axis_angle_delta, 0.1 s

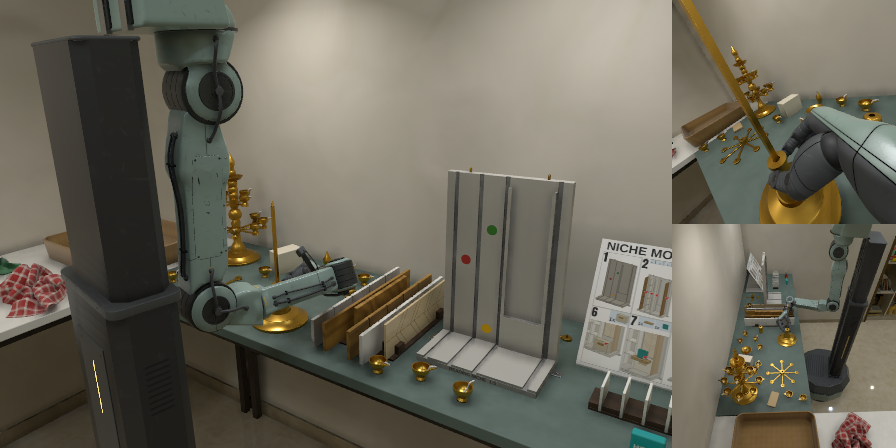R 372 216 898, -46 71 -54, 83 56 3, 12, tips 22 32 149, 22 72 150, 8 54 76, -14 51 67. Base. Camera -402 -903 1484, 63 72 -29, 74 -67 -3

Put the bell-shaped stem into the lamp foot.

position: 0.0 0.0 0.0; rotation: -0.75 0.66 -0.06 0.1; gripper: 1.3; thumb: 0.0 0.0 -0.1; index: 0.0 0.2 0.0; middle: 0.0 0.0 0.1; ring: 0.0 0.0 0.0
base: 0.0 0.0 0.0
